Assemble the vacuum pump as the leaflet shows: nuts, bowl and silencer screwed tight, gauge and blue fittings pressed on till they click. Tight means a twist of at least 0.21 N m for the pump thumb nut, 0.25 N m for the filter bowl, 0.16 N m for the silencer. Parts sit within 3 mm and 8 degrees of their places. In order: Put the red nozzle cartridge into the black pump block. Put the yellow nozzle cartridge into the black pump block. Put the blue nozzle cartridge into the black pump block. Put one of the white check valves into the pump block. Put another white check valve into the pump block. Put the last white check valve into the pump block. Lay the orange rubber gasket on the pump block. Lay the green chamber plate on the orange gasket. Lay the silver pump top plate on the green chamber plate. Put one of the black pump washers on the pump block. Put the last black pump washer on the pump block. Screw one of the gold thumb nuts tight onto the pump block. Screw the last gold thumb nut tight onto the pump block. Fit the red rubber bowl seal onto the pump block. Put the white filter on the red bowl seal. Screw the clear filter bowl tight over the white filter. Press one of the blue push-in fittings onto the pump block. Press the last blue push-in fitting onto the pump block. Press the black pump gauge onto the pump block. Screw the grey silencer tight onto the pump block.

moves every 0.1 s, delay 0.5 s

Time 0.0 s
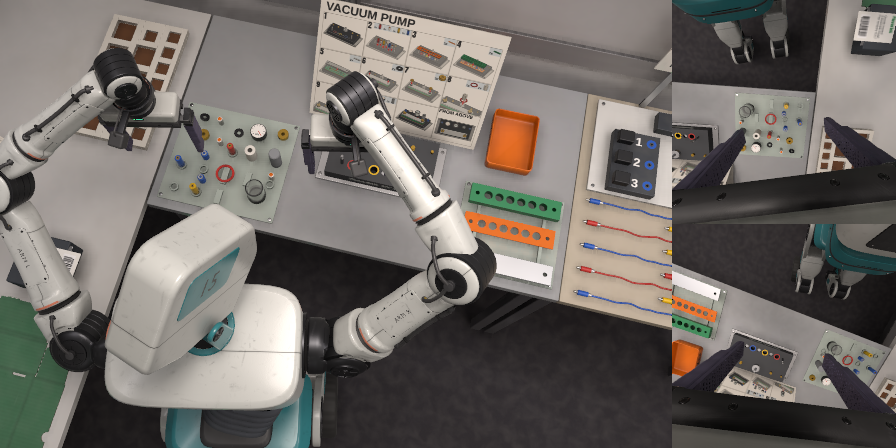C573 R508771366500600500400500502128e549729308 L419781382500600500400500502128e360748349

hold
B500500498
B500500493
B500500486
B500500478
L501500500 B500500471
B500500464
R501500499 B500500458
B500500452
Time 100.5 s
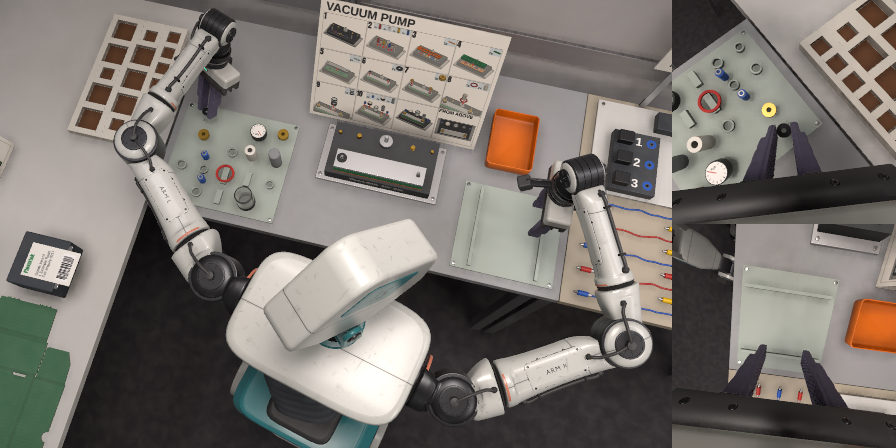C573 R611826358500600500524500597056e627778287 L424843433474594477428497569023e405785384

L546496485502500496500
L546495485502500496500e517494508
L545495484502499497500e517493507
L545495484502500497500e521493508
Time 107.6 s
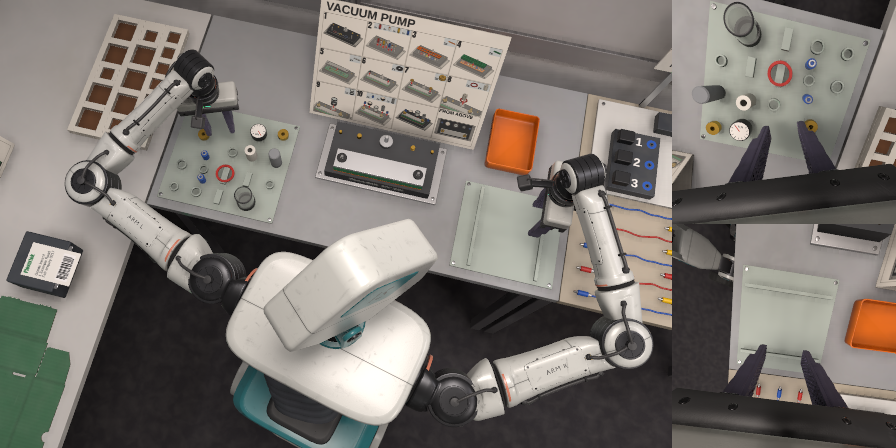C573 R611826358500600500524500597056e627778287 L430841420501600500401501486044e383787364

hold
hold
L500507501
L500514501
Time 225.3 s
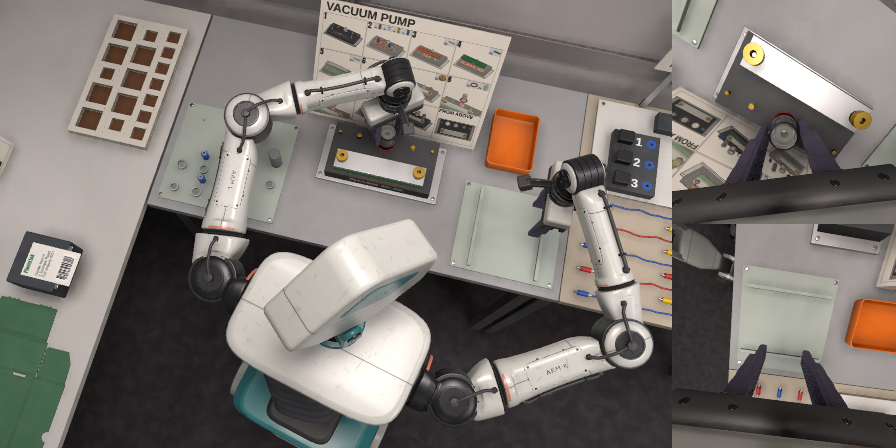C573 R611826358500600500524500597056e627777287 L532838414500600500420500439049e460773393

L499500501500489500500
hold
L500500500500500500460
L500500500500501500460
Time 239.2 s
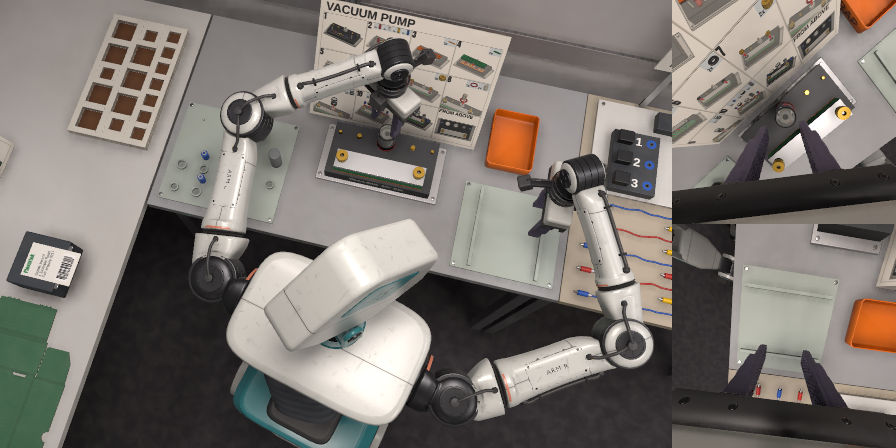C573 R611827358500600500524500597056e627777287 L528820413500600501567500426050e457771393

L450512490499495501500
L450511490499495500500
L450511490499494500500
L449511490499494501500
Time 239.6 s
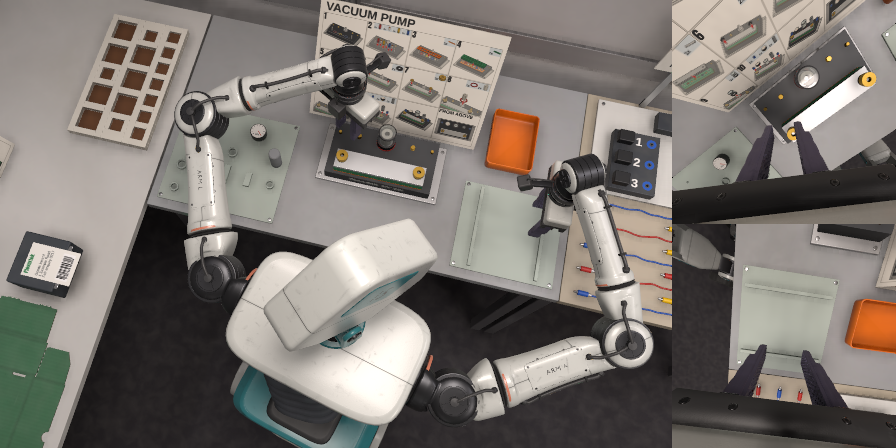C573 R611827358500600500524500597056e627777287 L506820409501600501573500432033e435773393

L450511491499494501500
L450511491499495501500
L450511490499495501500
L450511490500494501500
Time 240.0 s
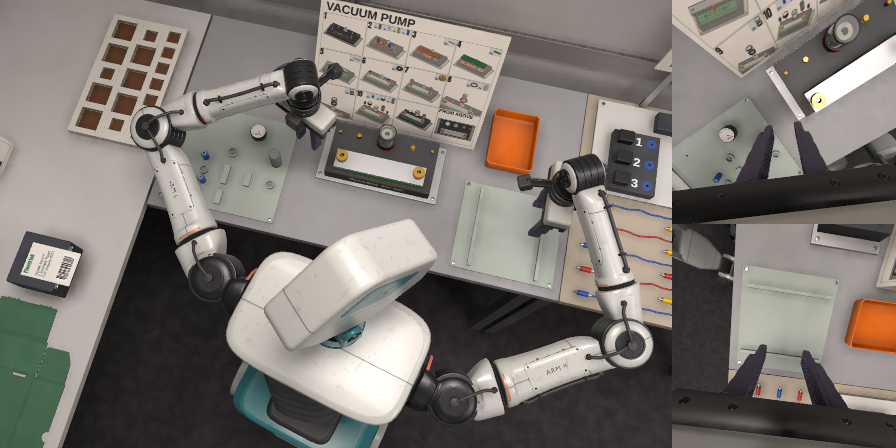C573 R611827358500600500524500597056e627777287 L484825405501600501579500438033e413778387

L450511491500494501500
L450510491500494500500
L451511490499495500500
L454514491499495501500
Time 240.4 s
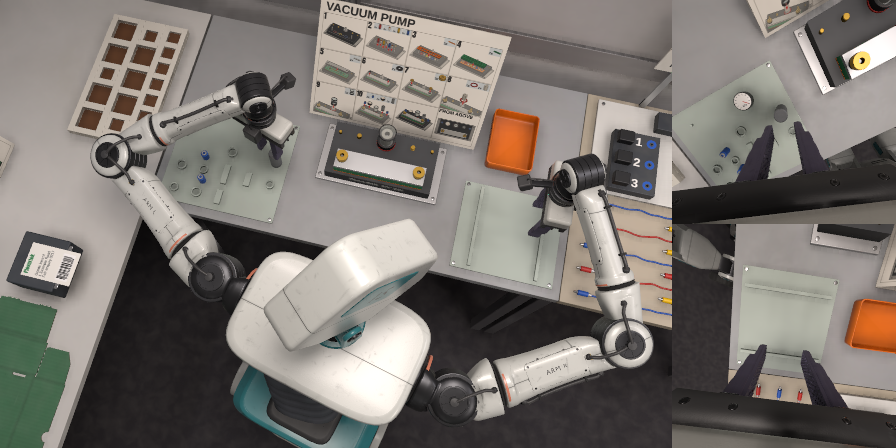C573 R611827358500600500524500597056e627777287 L461830401501600500584500445033e393784375

Re500499500 L460516493500495501500e486509463
L473518495500496501500
L485518497
L493512499500499501500
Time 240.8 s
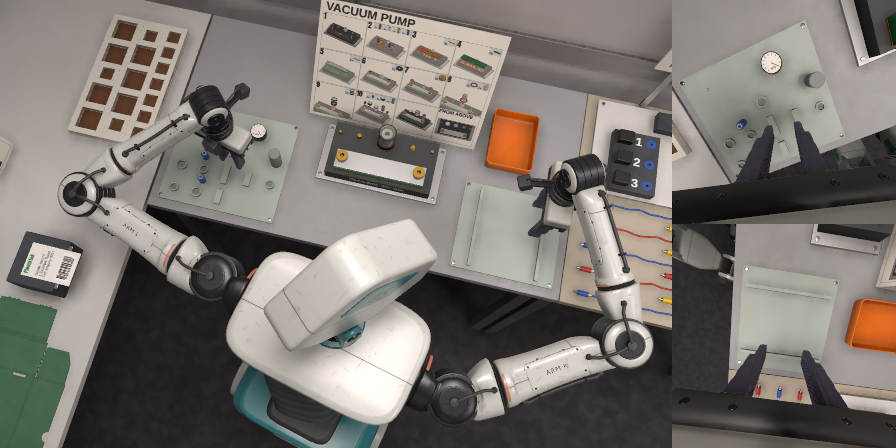C573 R611827358500600500524500597056e627777287 L439835396501600501588500453033e378788356

hold
hold
hold
hold
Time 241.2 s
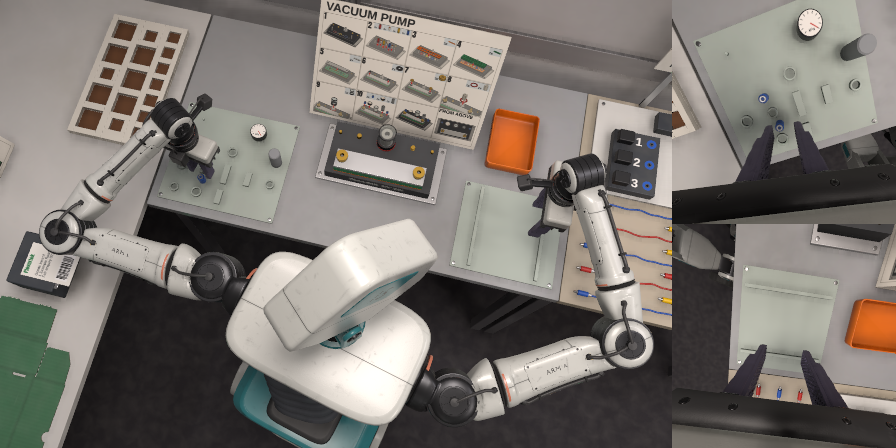C573 R611826358500600500524500597056e627777287 L422842393501600500591500459033e372792340

hold
L500499500
hold
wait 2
L500508500
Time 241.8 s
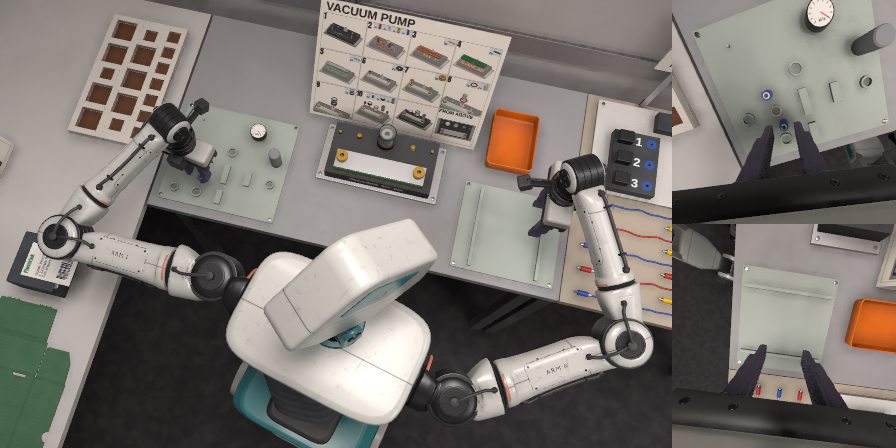C573 R611827358500600500524500597056e627777287 L421845393500600500592500460033e371792338

L499516500
L499518500
L500514500
L500508500
hold
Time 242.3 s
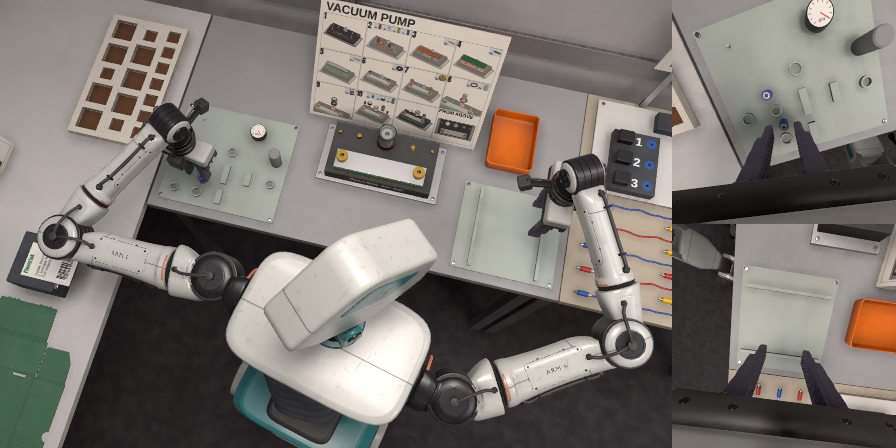C573 R611827358500600500524500597056e627777287 L421845393500600500592500460033e371792338

hold
L500500500500500500467
hold
hold
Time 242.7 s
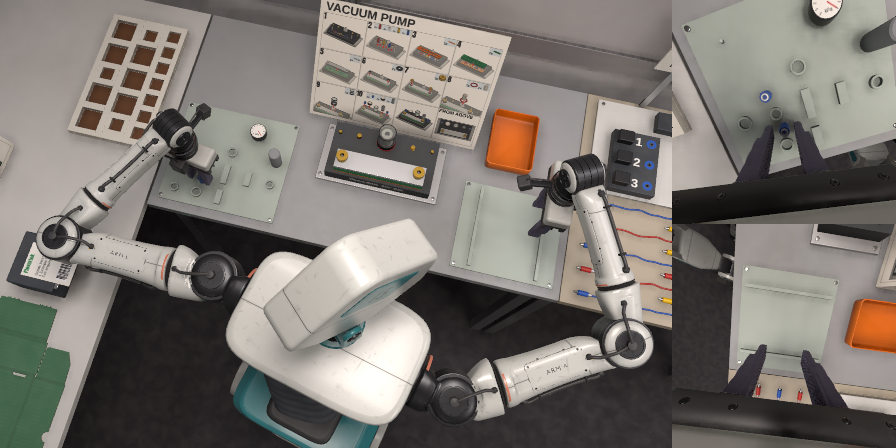C573 R611827358500600500524500597056e627777287 L420851393500600500592500460033e371792337

hold
hold
hold
hold
hold
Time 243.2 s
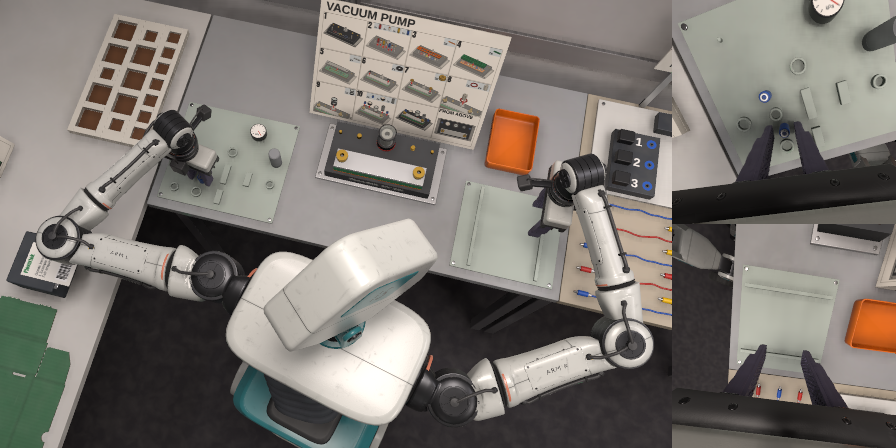C573 R611827358500600500524500597056e627777287 L420852393500600500592500460032e371792337

L501487500
L503474501
L513467504
L524466508
L534473511
L541482513
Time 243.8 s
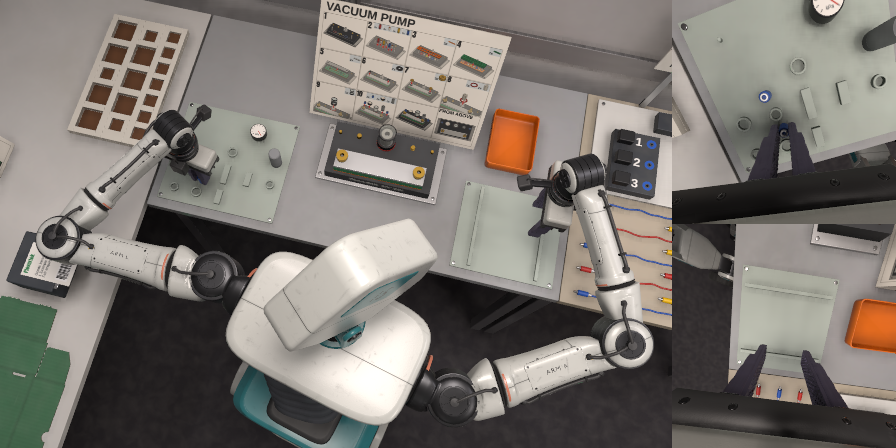C573 R611827358500600500524500597056e627777287 L420851393500600500592500460015e371792337

L545489515
L546493516
L546495516
L547496515e531490535
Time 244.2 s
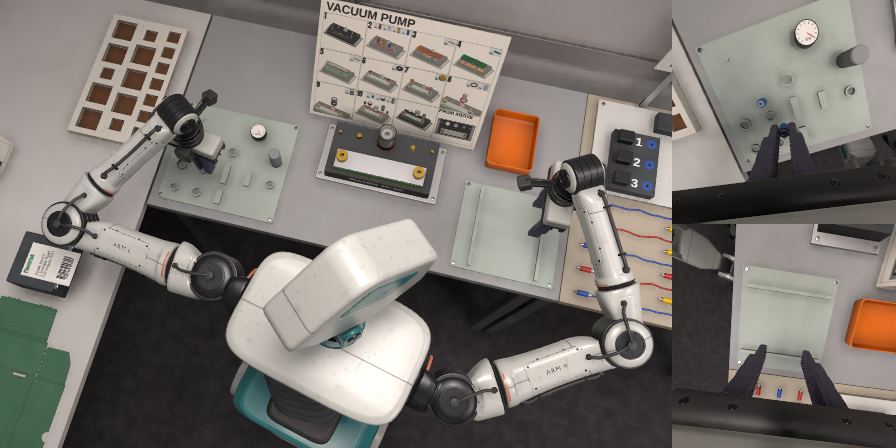C573 R611827358500600500524500597056e627777287 L428837395500600500592501460015e373790345

L547496515e533487532
L546495516e536489530
L546495516
L547495516
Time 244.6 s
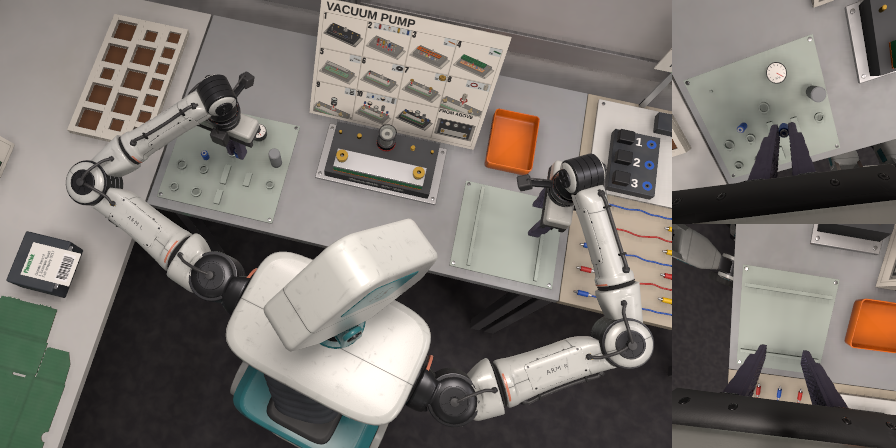C573 R611827358500600500524500597056e627777287 L448832402499600500592501460015e384787365

L547495515
L546496515
L546497516
L545500515
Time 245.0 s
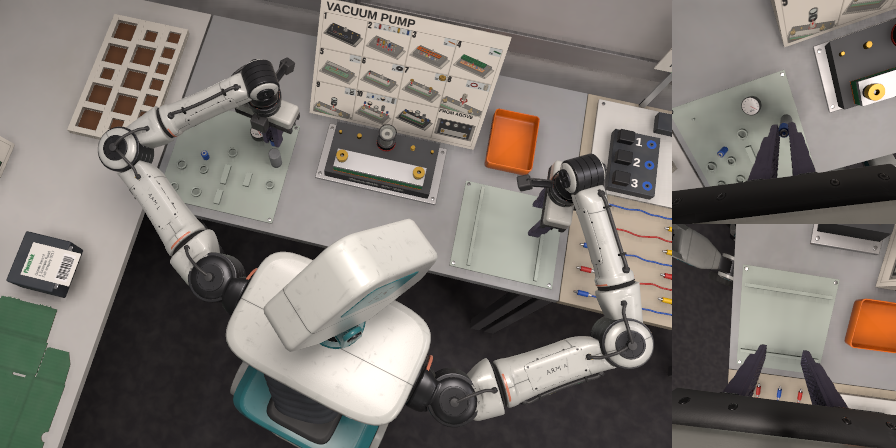C573 R611827358500600500524500597056e627777287 L468830409499600499592501460015e399782380

L539508513
L529517510e525502505
L515522506
L504520502
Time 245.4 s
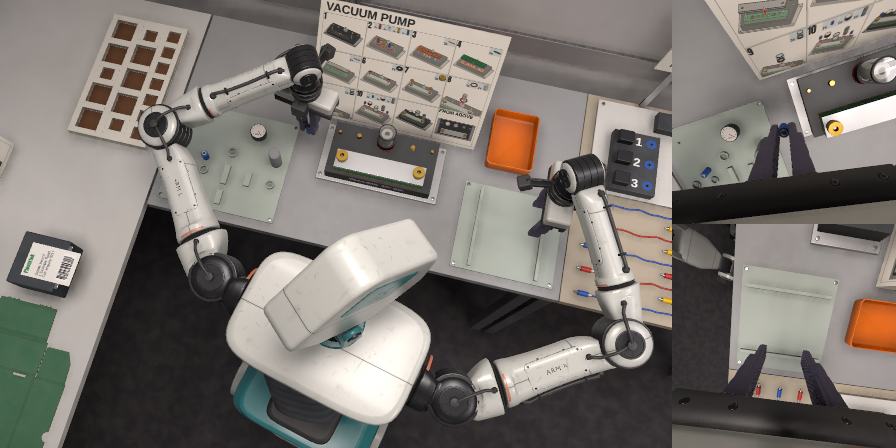C573 R611826358500600500524500597056e627777287 L489828415499600499592501460015e418779390

L500513500
hold
hold
hold
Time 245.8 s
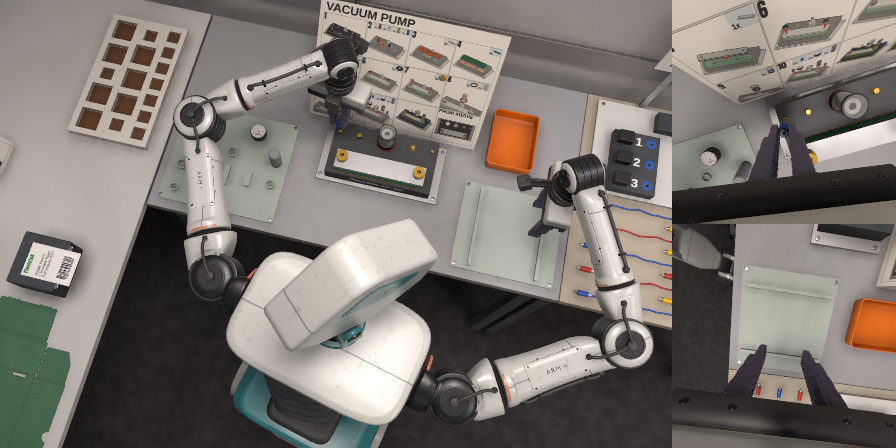C573 R611827358500600500524500597056e627777287 L504833420499600500592501460015e435779394

L499505500
L499510500
L499510500
L500507500
L500507500
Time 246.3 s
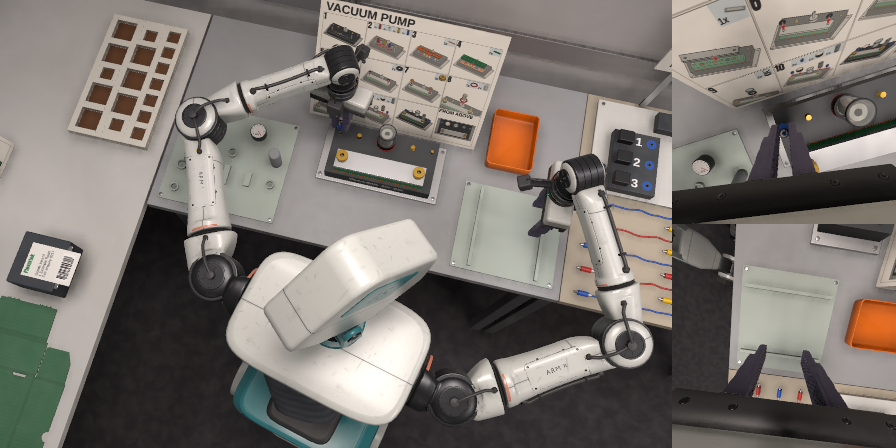C573 R611827358500600500524500597056e627777287 L505838421500600500592500460015e435781395

L500507500
L500506500
hold
hold
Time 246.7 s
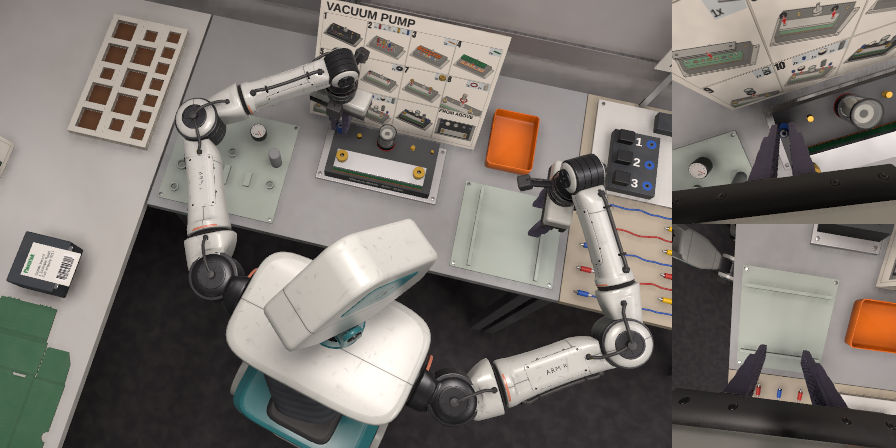C573 R611827358500600500524500597056e627777287 L504841421500600500592500460015e435783395

L500505500
L500508500
L500511500
L500514500
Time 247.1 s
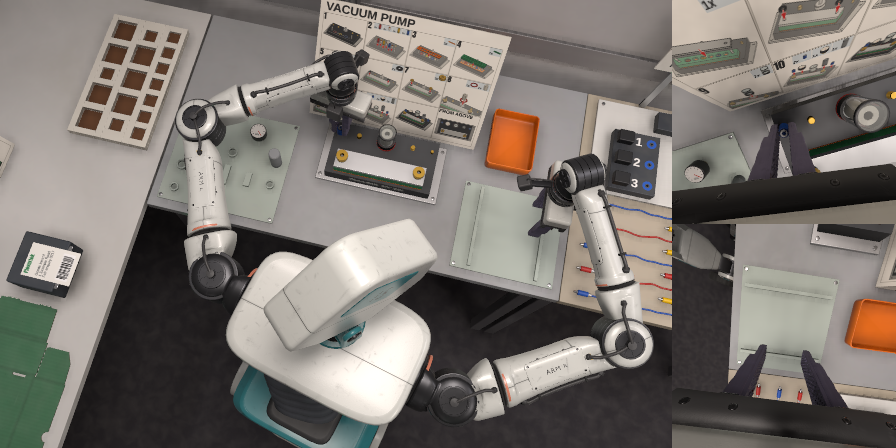C573 R611827358500600500524500597056e627777287 L504843421500600500592500460015e435784395

L499516500
L499517500
hold
hold
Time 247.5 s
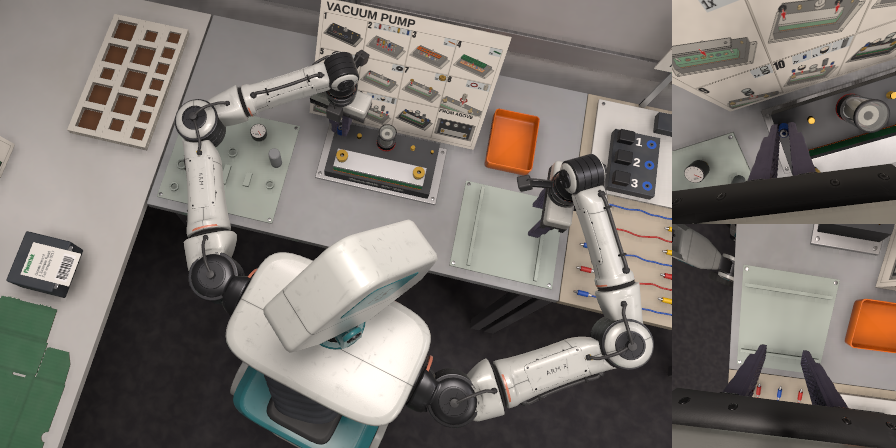C573 R611826358500600500524500597056e627777287 L504843421500600501592500460015e434784395

L499507500
L499499500
L500497500
L500497500500500500500
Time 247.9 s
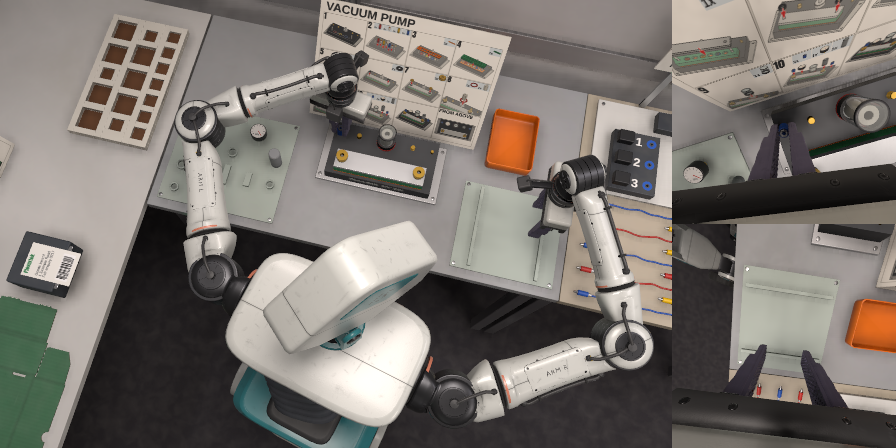C573 R611826358500600500524500597056e627777287 L504843420500600501592500460015e434784395

hold
hold
L500497500500500500510
hold
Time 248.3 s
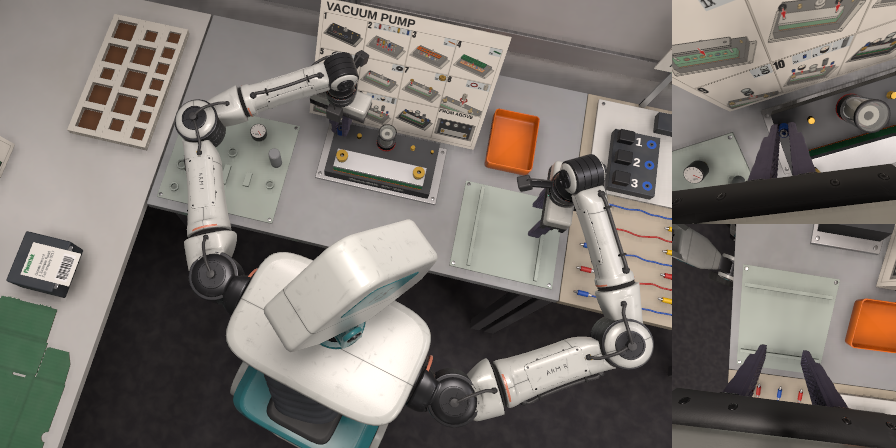C573 R611827358500600500524500597056e627778287 L504843420500600500592500460015e434784395

hold
L499498500
hold
hold
hold
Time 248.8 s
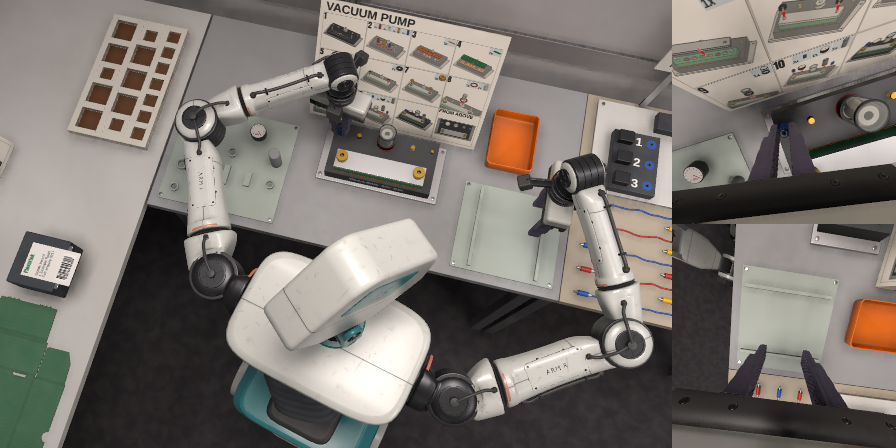C573 R611826358500600500524500597056e627777287 L504843420500600500592500460015e434784395

hold
hold
hold
hold
hold
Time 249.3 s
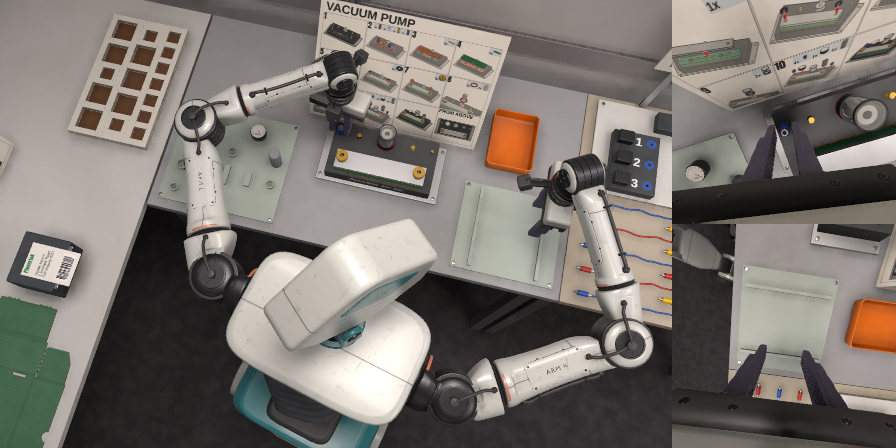C573 R611827358500600500524500597056e627777287 L504842421500600500592500460025e434784395

L499488499500500500508
L494477499e495488498
L479476497e481487495
L463483495500499500500
L455492493
L453498493
L452501493499499501500
L452502492
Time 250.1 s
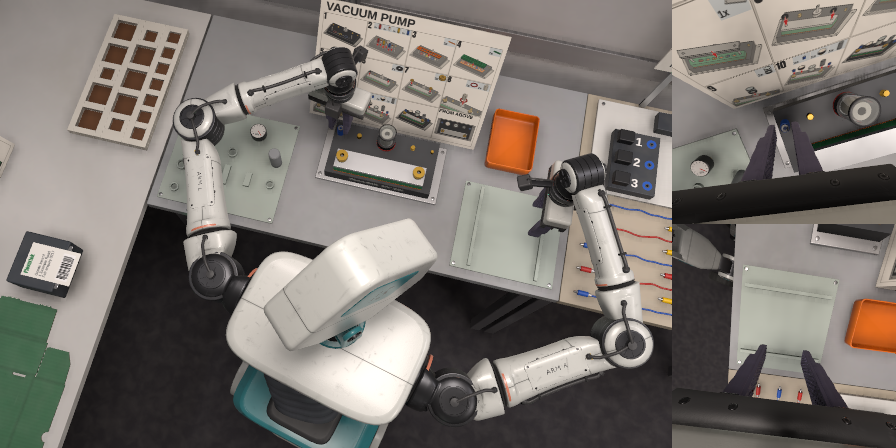C573 R611826358500600500524500597056e627777287 L503837420500600500592500460025e433781394

L452503492
L452503493
L452503493500499500500
L452502493
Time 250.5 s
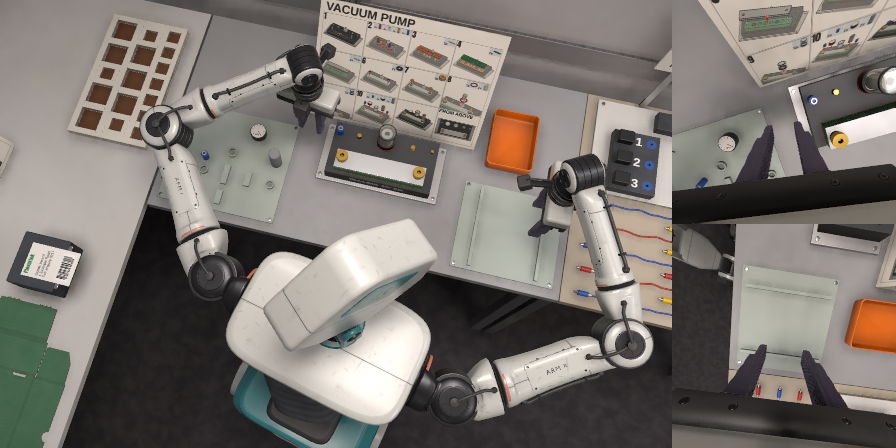C573 R611827358500600500524500597056e627777287 L485833418501600501592500461033e416781389

L452502493499499501500
L452503493499499501500
L452504493
L453506493500499500500
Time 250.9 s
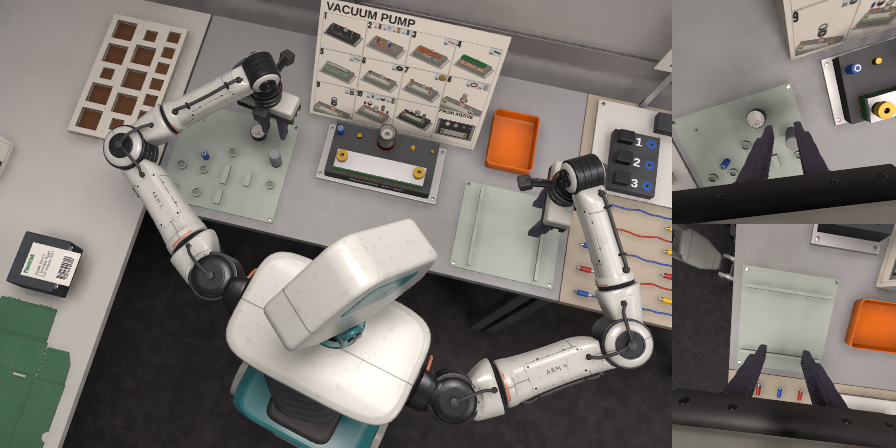C573 R611827358500600500524500597056e627777287 L464834414500600500592500462033e399784380

L458510493
L465515495500499501500
L479519497
L492519499
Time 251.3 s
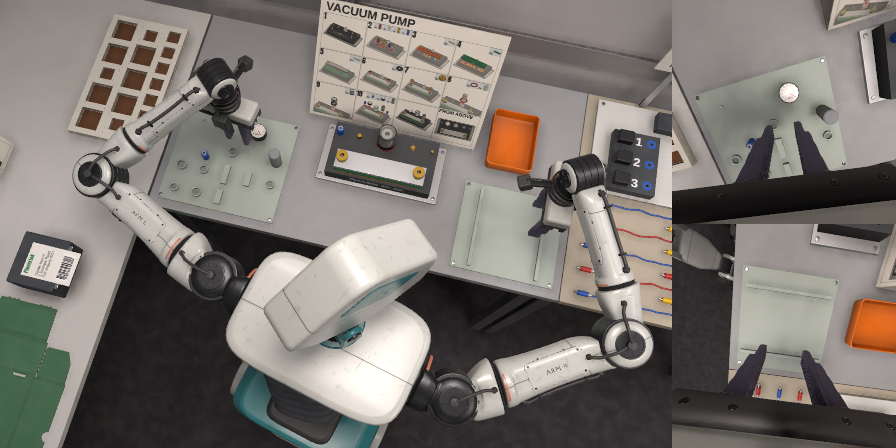C573 R611827358500600500524500597056e627777287 L442835411500600500593500464033e385787366

L498512500
hold
hold
hold
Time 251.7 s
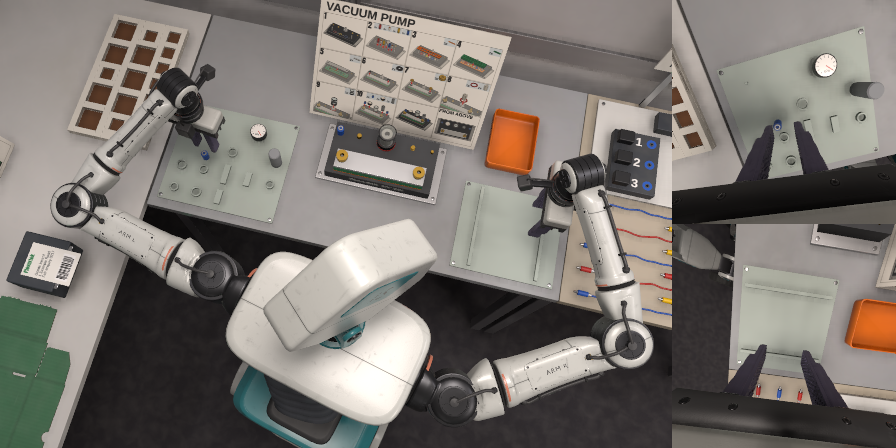C573 R611826358500600500524500597056e627777287 L424839408500600500594500465033e376789352

hold
hold
L500499500
hold
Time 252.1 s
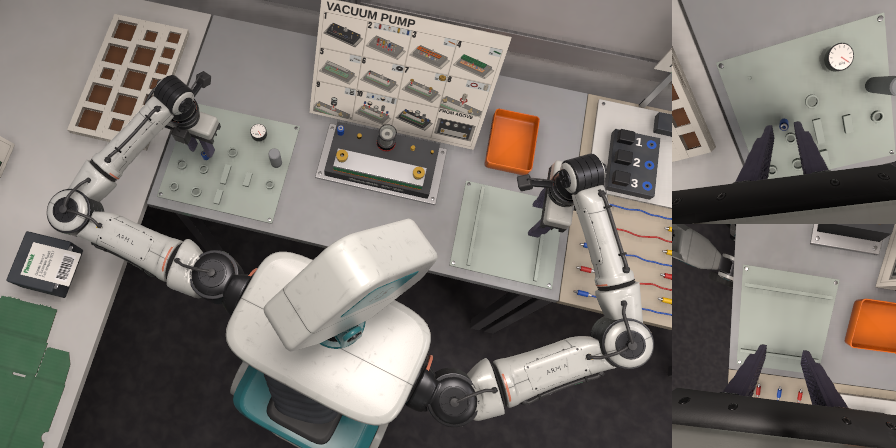C573 R611827358500600500524500597056e627777287 L422845408500600500594500465033e375789350

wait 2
L500508500
L500516500
L500518500
L500514500
L500508500
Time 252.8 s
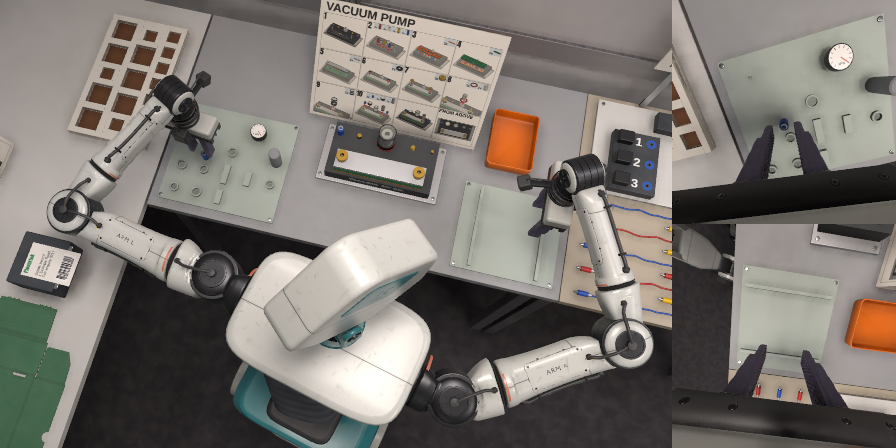C573 R611827358500600500524500597056e627777287 L422845408500600500594500465033e375789350

hold
hold
L500500500500500500467
hold
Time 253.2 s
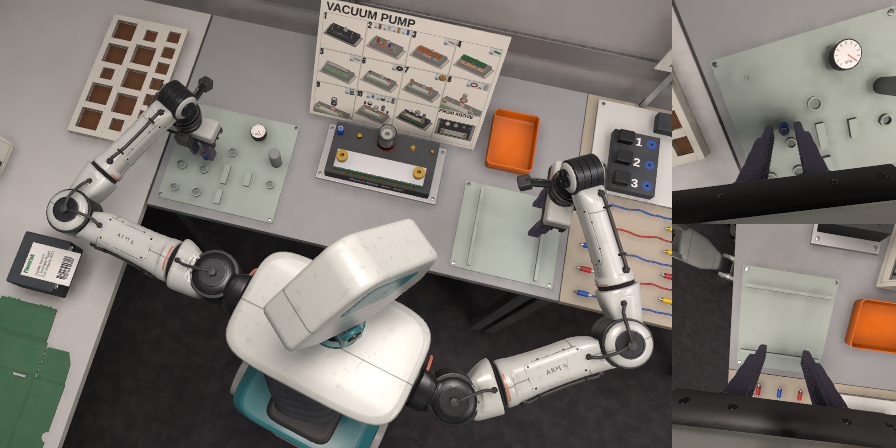C573 R611827358500600500524500597056e627777287 L422851408500600500594500465033e375789350

hold
hold
hold
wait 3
L501486500
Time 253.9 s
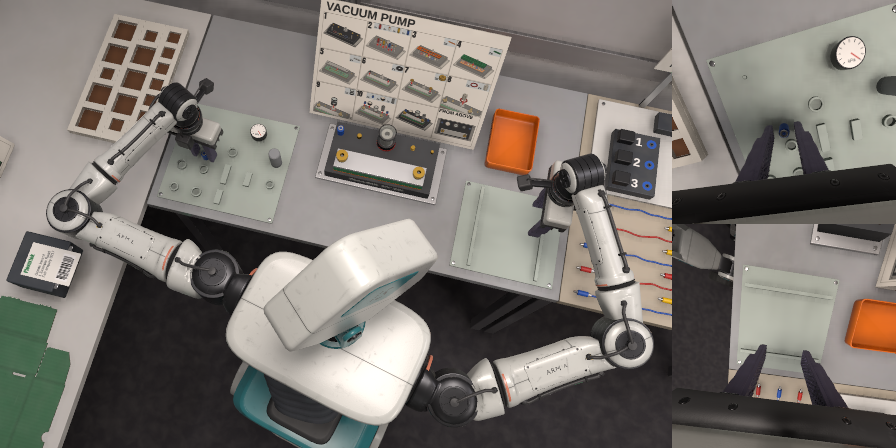C573 R611827358500600500524500597056e627777287 L422852408500600500594500465033e375789350

L504471500
L515465499
L529466500
L541473500
L548483500e522493533
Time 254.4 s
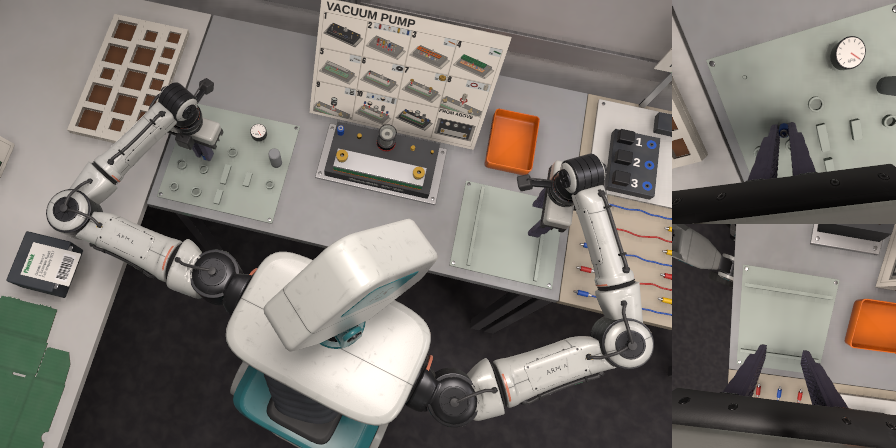C573 R611827358500600500524500597056e627777287 L422851408500600500594500465015e375789350

L551490499e525491533
L552494499e527489532
L552495500e529491531
L552495500
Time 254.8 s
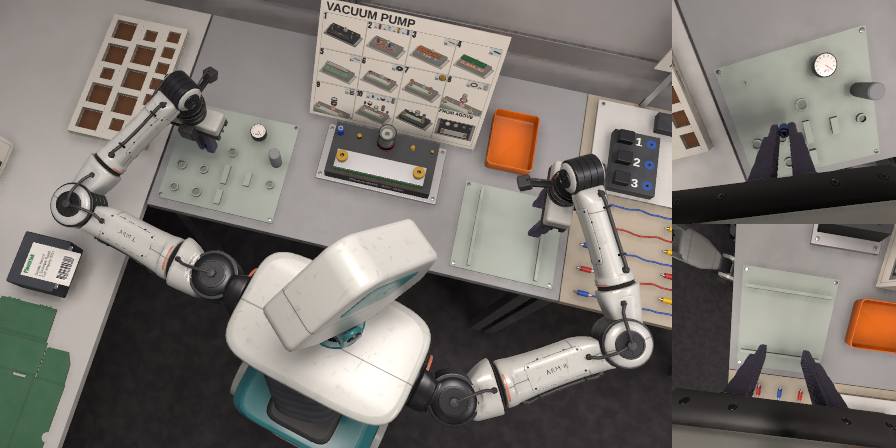C573 R611826358500600500524500597056e627777287 L428838408500600501594500465015e378789355

L552495499
L553495500
L553495500
L552495500e541489520
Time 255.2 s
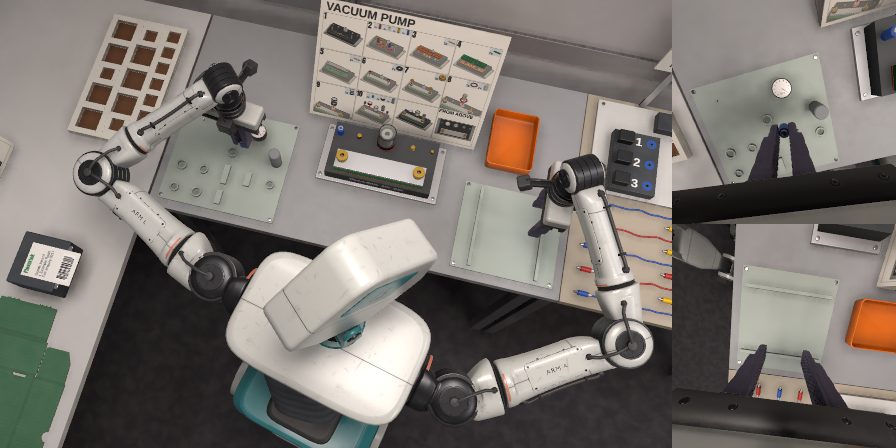C573 R611827358500600500524500597056e627777287 L450833408499600500594501465015e389785371

L552495500
L552494500
L552495500
L552495500
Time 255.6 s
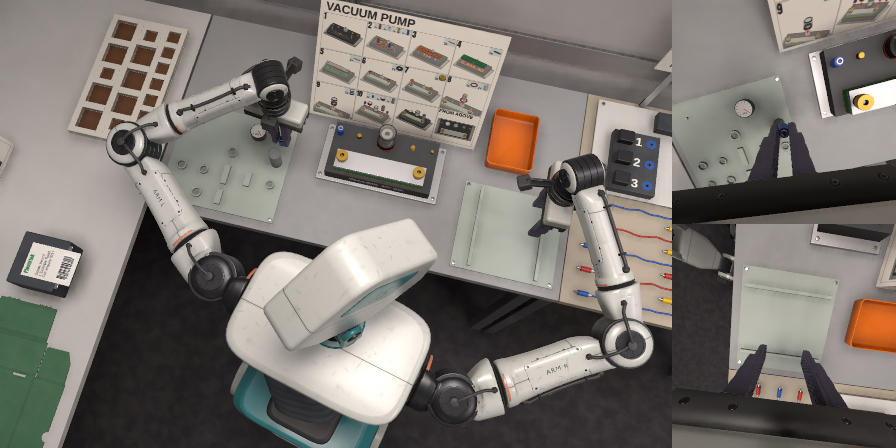C573 R611826358500600500524500597056e627777287 L474830408499600500594501465015e405781384

L552495500e548492504
L552495500e549490500
L552495500
L552494500
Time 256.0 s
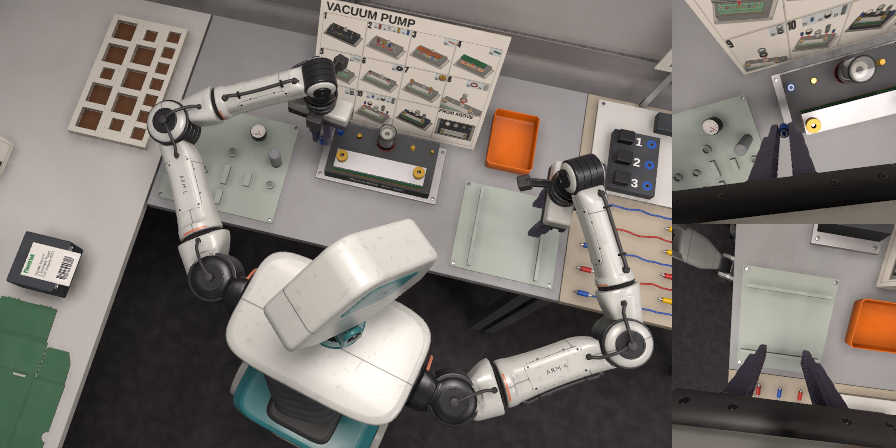C573 R611827358500600500524500597056e627777287 L497828408499600500594501465015e426777392

L552495500
L553495500
L553498500
L550504501
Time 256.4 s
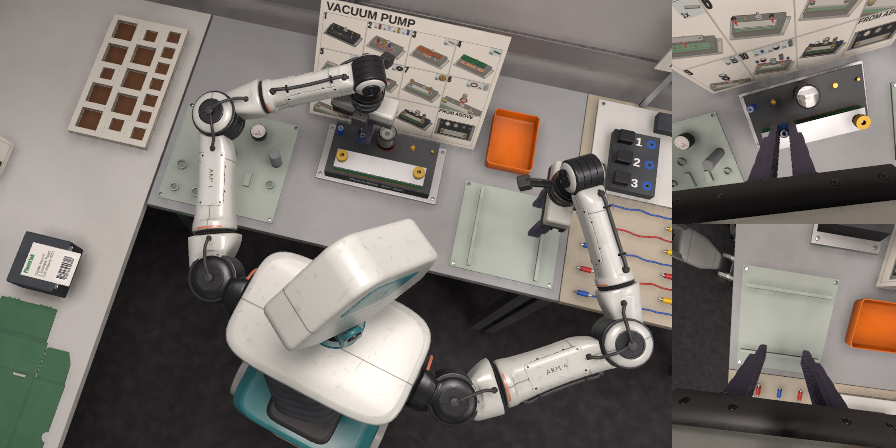C573 R611827358500600500524500597056e627777287 L520826407499600500594501465015e448774394

L536519501
L520531501e516514493
L507532502e501513502
L501525502
